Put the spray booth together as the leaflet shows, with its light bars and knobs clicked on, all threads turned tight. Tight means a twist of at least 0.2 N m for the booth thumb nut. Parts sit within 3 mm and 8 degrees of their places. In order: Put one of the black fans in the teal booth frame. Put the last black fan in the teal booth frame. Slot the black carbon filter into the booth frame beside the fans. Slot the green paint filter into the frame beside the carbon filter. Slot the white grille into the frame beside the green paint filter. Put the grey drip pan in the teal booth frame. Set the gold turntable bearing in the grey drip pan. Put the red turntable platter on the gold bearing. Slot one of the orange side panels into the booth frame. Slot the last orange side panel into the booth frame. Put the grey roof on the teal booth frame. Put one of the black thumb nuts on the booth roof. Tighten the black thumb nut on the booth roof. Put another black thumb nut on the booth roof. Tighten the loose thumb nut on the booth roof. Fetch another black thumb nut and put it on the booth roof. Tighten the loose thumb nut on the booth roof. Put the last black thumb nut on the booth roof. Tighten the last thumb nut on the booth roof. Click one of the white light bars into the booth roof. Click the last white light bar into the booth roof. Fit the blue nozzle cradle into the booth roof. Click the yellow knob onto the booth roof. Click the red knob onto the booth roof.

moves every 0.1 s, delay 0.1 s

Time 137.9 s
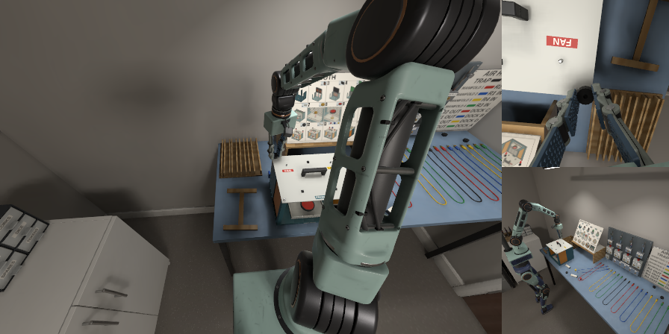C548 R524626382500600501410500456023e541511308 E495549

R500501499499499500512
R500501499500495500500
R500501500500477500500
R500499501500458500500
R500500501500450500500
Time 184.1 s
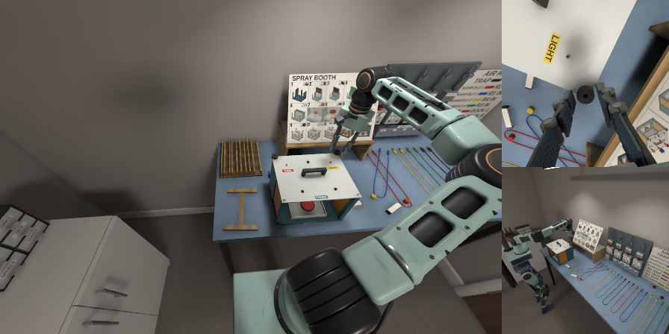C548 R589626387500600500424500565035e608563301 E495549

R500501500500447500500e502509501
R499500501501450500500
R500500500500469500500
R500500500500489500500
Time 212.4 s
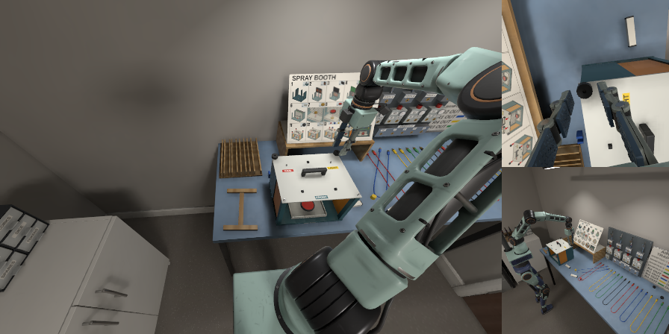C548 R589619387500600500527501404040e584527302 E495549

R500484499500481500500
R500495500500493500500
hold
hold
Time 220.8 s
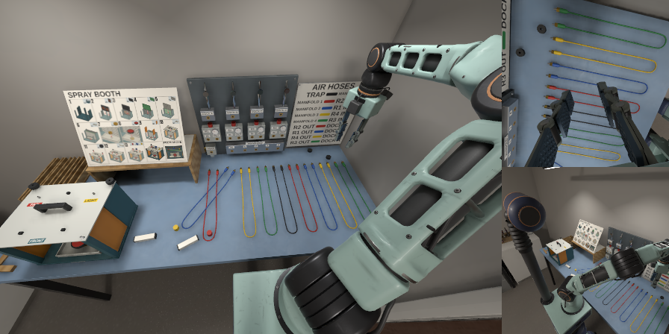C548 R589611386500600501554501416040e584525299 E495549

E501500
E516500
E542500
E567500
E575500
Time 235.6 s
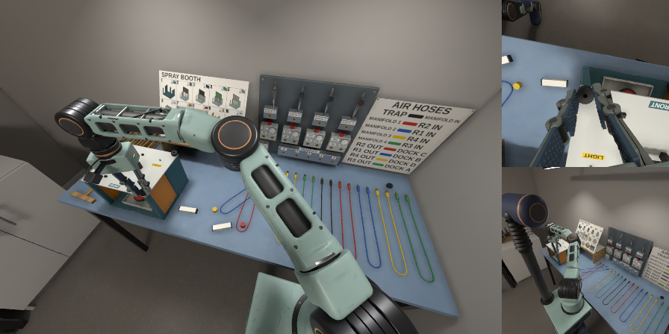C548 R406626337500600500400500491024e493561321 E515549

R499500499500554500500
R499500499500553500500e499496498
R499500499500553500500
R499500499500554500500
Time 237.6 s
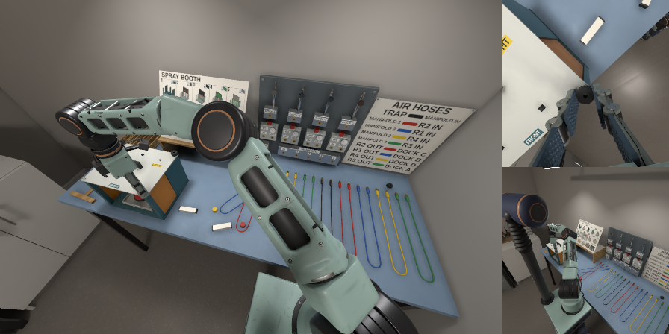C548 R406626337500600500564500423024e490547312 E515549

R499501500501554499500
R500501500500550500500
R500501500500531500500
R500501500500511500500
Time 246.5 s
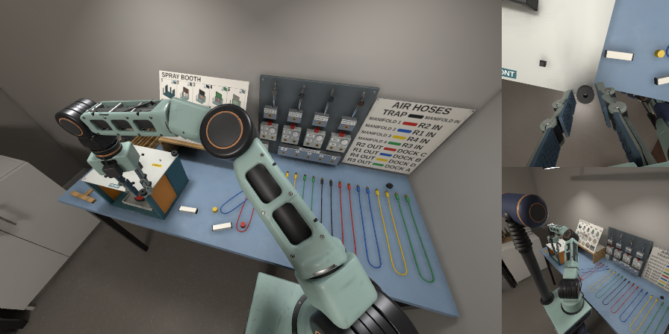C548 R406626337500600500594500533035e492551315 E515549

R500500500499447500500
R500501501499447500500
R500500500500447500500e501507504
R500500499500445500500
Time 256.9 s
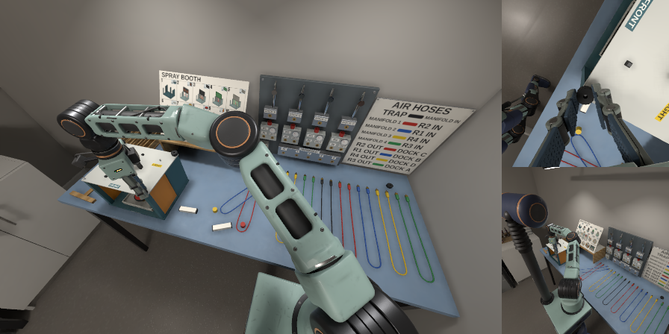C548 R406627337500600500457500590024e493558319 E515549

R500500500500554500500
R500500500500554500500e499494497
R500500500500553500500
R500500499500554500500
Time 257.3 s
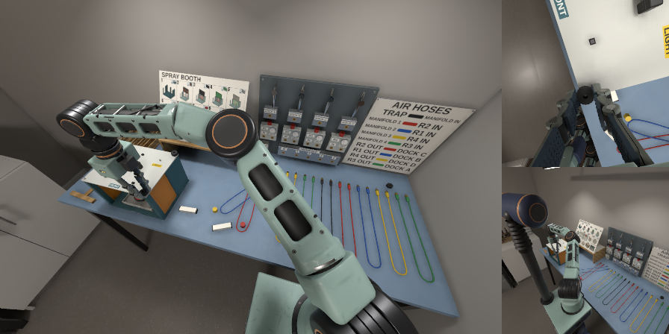C548 R406627337500600500537500593024e492555318 E515549

R500500499500554500500e499495497
R500500499500554500500
R500500499500554500500
R500500499500553500500
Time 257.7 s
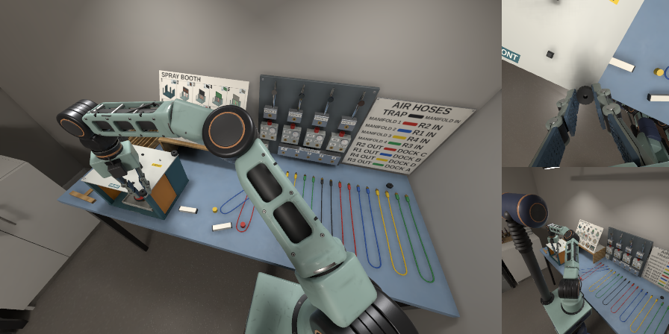C549 R406627337500600500593500536024e492552316 E515549

R500500499500553499500e497495495
R500500499500554499500
R500500499500554500500
R500500499501554500500e497494495
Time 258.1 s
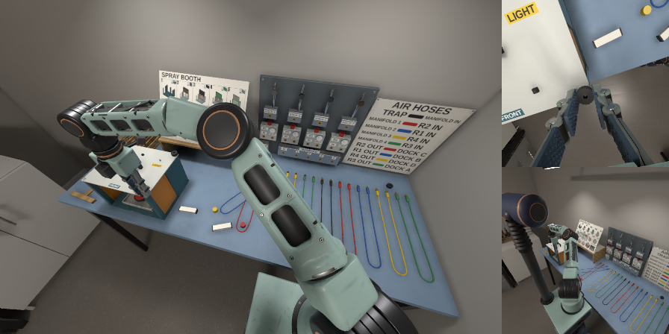C548 R406627337500600500590500457023e491549314 E515549

R500500500501554499500
R500500500500554499500
R500500500500554500500
R500500500500550500500e498496495
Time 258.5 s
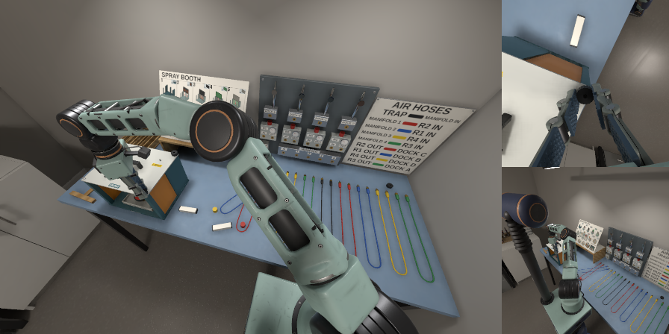C548 R406627337500600500531500405023e490546311 E515549

R500500500500531500500
R500500499500511500500
hold
hold
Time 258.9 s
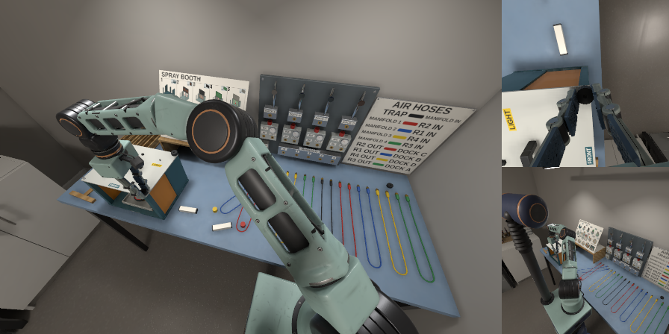C548 R406626337500600500493500400023e489545309 E515549

R500500500500499500512
R500500500500494500500
R500500500500476500500
R500500499500458500500
R500500499500449500500
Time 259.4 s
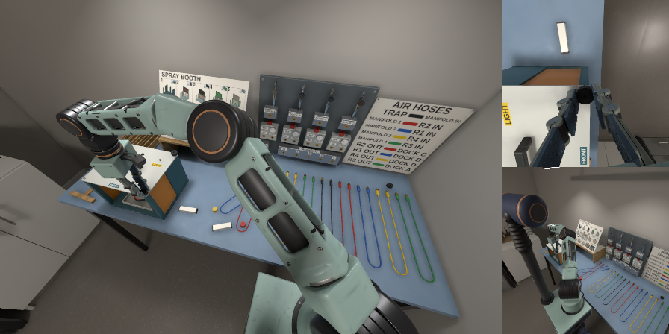C548 R406626337500600500509500400023e489545310 E515549

R500500500500447500500e503508508
R501501501500447500500
R501501501500446500500
R500500500500446500500e502509508
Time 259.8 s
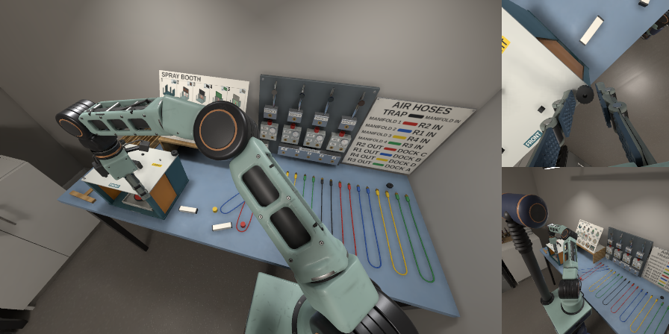C548 R406627337500600500577500436035e491548313 E515549

R500500500499446500500
R500500501499446500500
R500500500500447500500
R500500500500447500500e501508505
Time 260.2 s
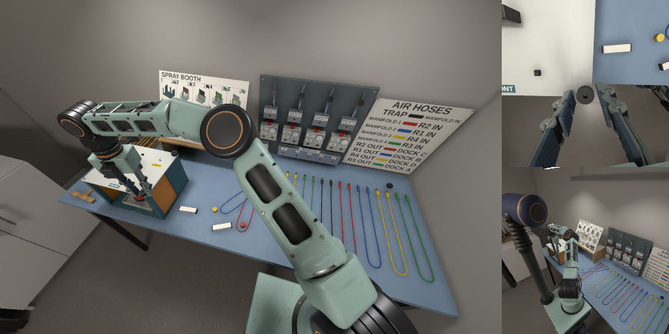C548 R406627337500600500599500514035e492551315 E515549

R500500500500446500500
R500500500500446500500
R500500499500447500500e501507504
R500500500500447500500
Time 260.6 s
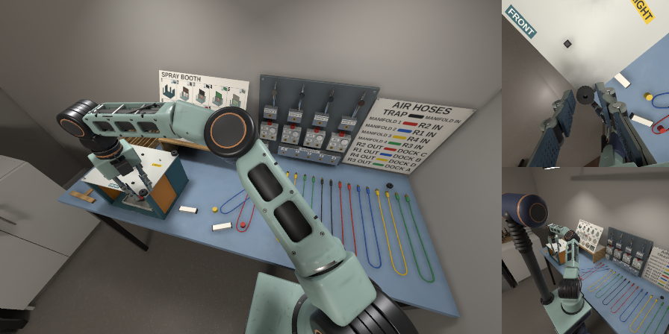C548 R406627337500600500558500582035e492554317 E515549

R500501501500446500500
R500500500500446500500e500508504
R500500500500445500500
R500500501500446500500
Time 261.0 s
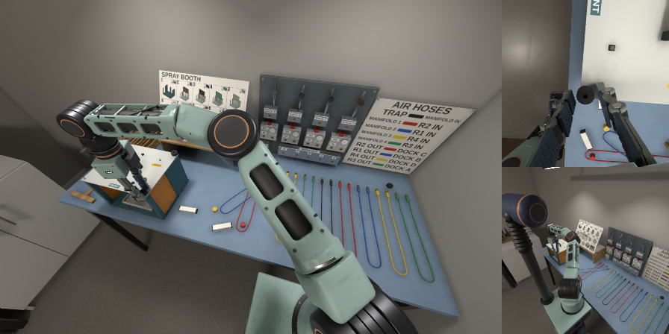C548 R406627337500600500480500598035e493557319 E515549

R500500500500447500500e500506503
R500500499500447500500
R500501500500447500500
R500500500500446500500e499508503
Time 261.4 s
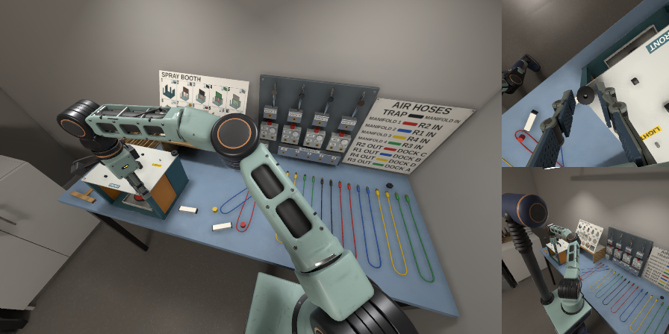C548 R406627337500600500415500553035e493560320 E515549

R500500500500446500500
R499500500500446500500
R500499500500446500500e499506502
R500500499500446500500
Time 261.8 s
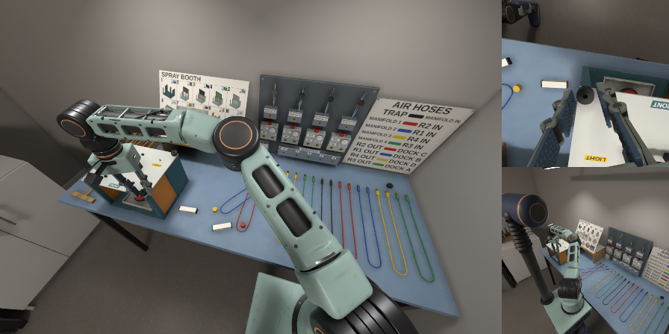C548 R406627337500600500403500474035e493562321 E515549

R500501500500450500500
R500500500500468500500
R500500500500489500500
hold
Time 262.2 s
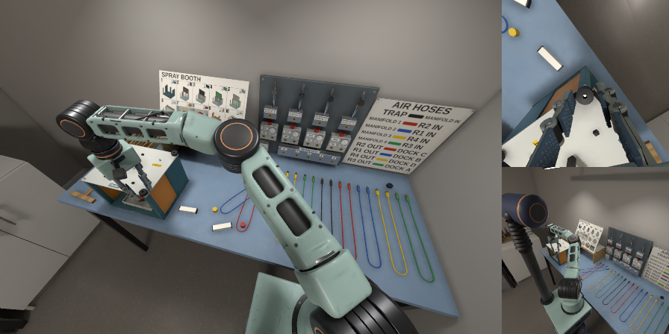C548 R406627337500600500441500419035e493564322 E515549

hold
R500500500500501500478
R500500500500505500500
R500500500500523500500e500501500
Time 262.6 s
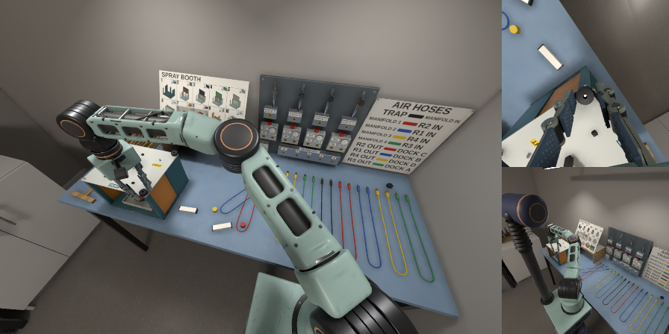C548 R406627337500600500442500419028e493564322 E515549

R499500500500541500500
R499500500500550500500
R500500500500552500500e500496499
R500500500500553500500
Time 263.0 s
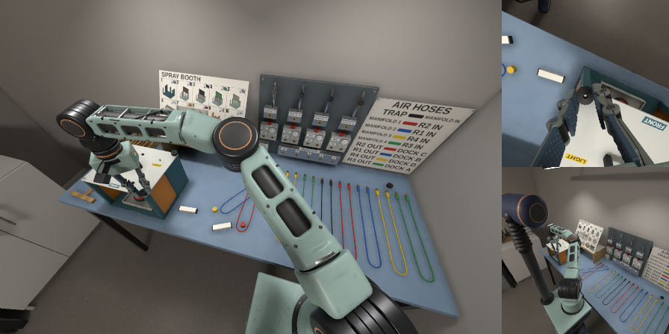C548 R406627337500600500406500467023e493562321 E515549

R500500500500553500500
R500500500500552500500e500496499
R500499500500552500500
R500499500500553500500
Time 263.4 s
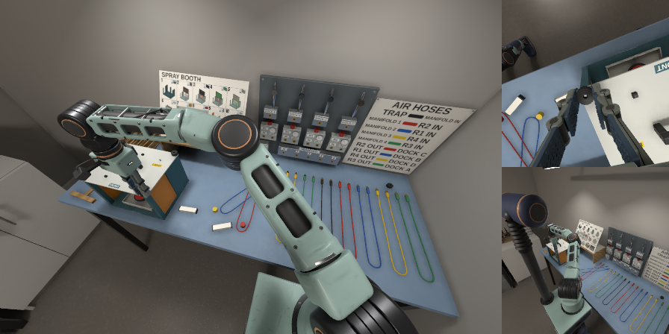C548 R406627337500600500411500545023e493561321 E515549

R500499500500552499500e499495496
R500499500500553499500
R500499500500553499500e498495496
R500499500500552499500
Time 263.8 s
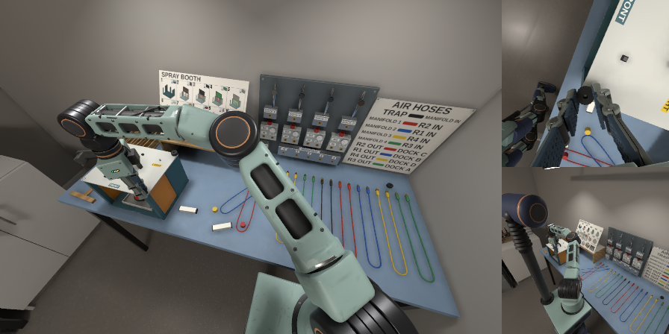C548 R406627337500600500470500595023e493558319 E515549

R500499500500553499500e498495496
R500499499500553499500
R500499499500552499500
R500499499500553500500e499494497
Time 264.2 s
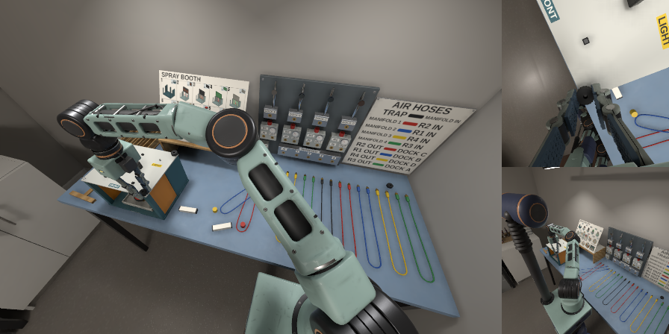C548 R406627337500600500547500588023e492555318 E515549

R500499499501550500500
R500499499500532500500
R500499499500513500500
hold
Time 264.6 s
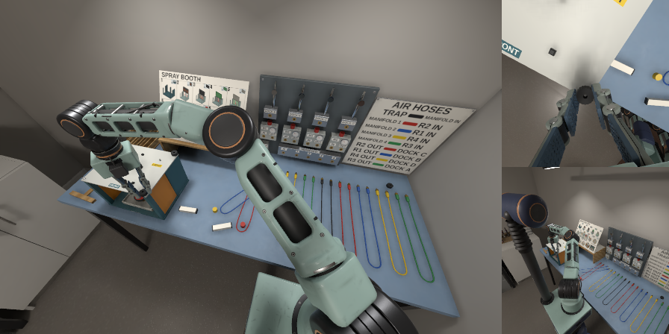C548 R406627337500600500586500550024e492553316 E515549

hold
R500499500500517500500
R500499500500531500500
R499500500500536500500e499498498
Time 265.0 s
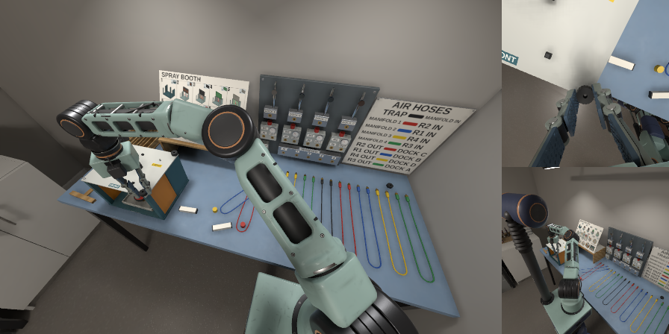C548 R406627337500600500593500536025e492552316 E515549

R499500500500534500500
R500500500500522500500
hold
hold
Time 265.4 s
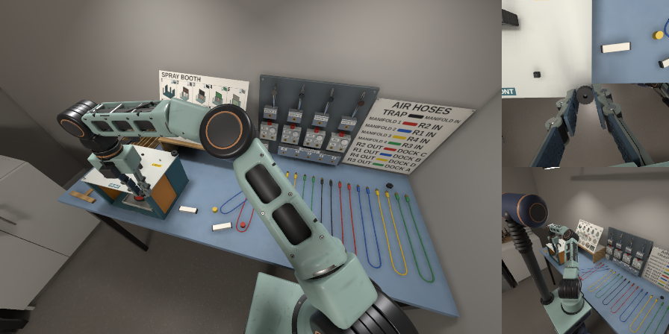C548 R406627337500600500600500499024e491551315 E515549

R500500500500515500500
R500500500500529500500
R500500500500534500500
R500500499500533499500e498498497
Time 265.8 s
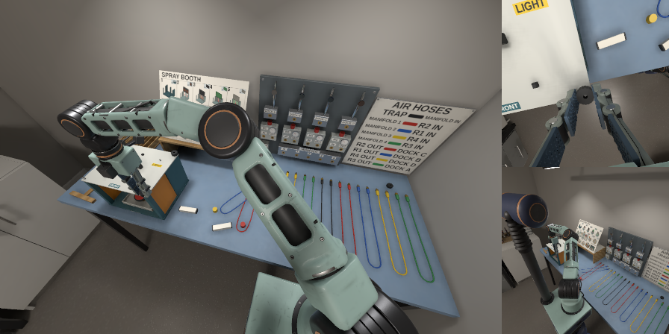C548 R406627337500600500596500473024e491550314 E515549

R500500500500522499500
R500500501500509500500
hold
hold
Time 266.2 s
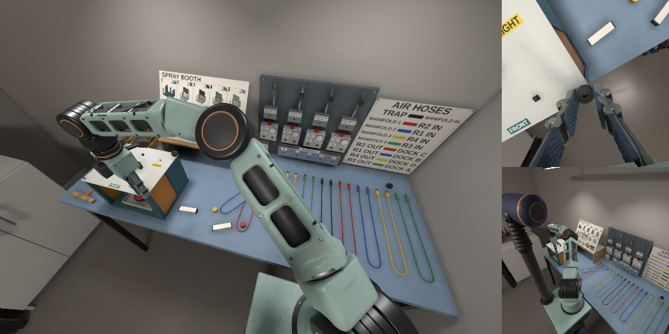C548 R406627337500600499586500449025e491549314 E515549

R501500501501501500511
hold
hold
hold
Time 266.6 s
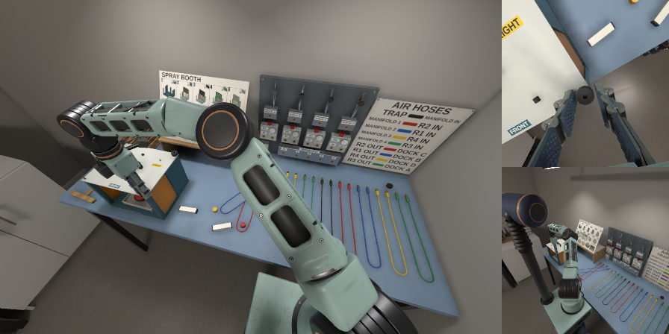C548 R406627337500600500586500449036e491549314 E515549

hold
hold
R504477500500500500505
R512457502
R529461504
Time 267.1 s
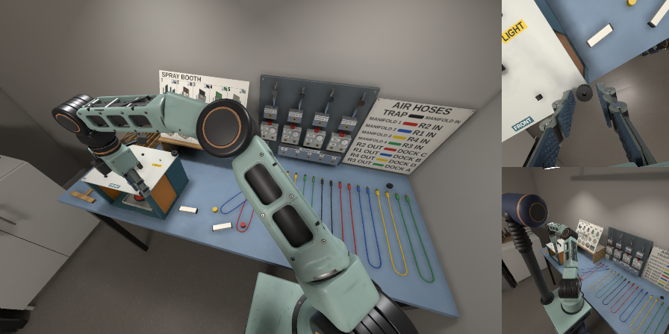C549 R408621337500600501586500449039e492547313 E515549

R544480506501500499500e542473506
R552497509
R554507508500500499500
R555511508500500499500
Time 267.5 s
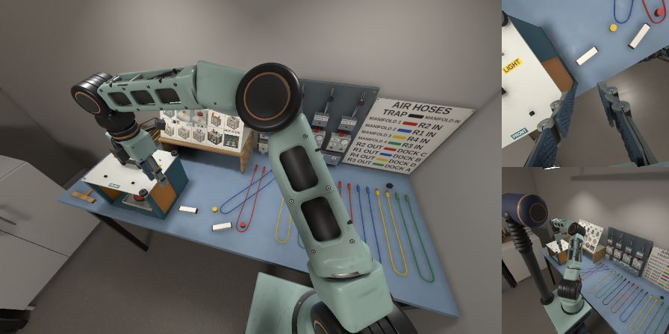C548 R427613340500600502586501448041e508535314 E515549

R555511508501500498500e544484500
R554511508
R554511508500500499500
R555511508501500499500
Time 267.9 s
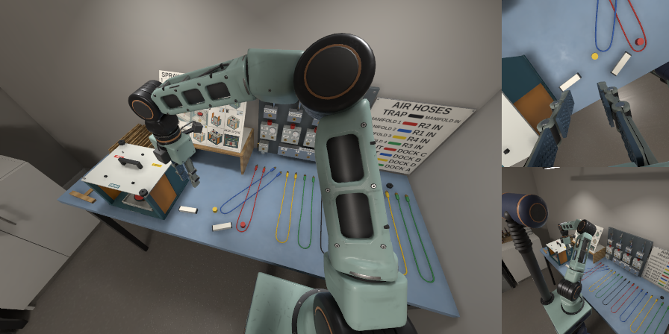C548 R451619344502600504586501448041e528527314 E515549

R555511508501500498500e536489491
R554511508e535492491
R554511509500500499500e534492488
R554511508501500499500e532492486
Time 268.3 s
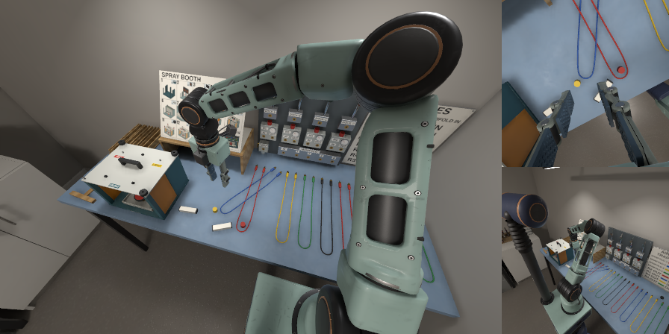C548 R475624348503600505586501449041e544521309 E515549

R554510508501500498500e530494486
R554511508501500498500e529495486
R554511508501500499500e528496485
R554511508501500499500e526497485
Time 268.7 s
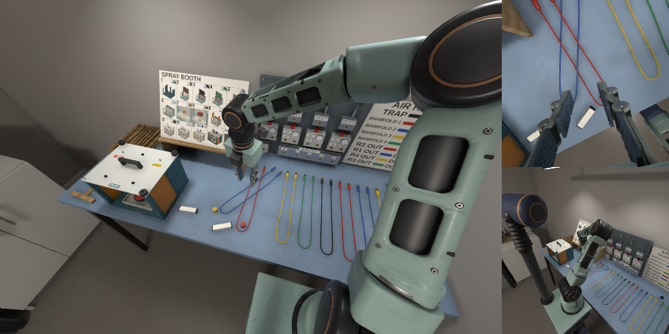C548 R499628351504600507586500449041e558518303 E515549

R554511508501500498500e525498486
R554511508501500498500e524500486
R554511508501500499500e524501486
R554511508502500499500e523502487
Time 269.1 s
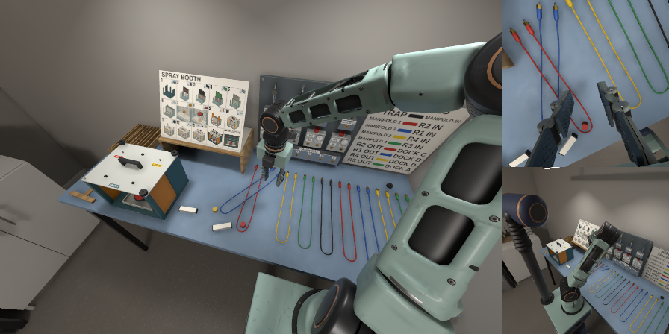C548 R522633355505599509586500449041e570517296 E515549

R554511509e523504488
R554511508501500499500e522506489
R554511508501500499500e522507489
R554511508502500498500e522508490
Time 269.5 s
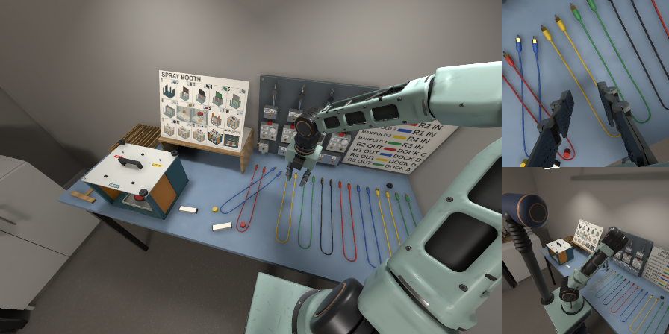C548 R546638359506599511586500449041e581519291 E515549

R554511508
R554511509
R554511508501500499500
R553511508502500498500e521513492
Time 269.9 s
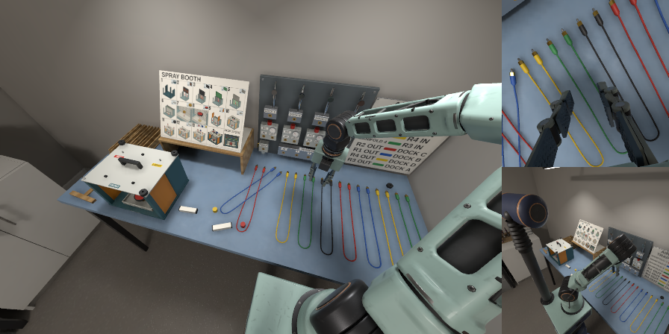C548 R570643363507599512586500449041e591524287 E515549

R553511508e522516492
R553511509502500499500e521517493
R554511509502500499500e520517494
R554511508e519518495
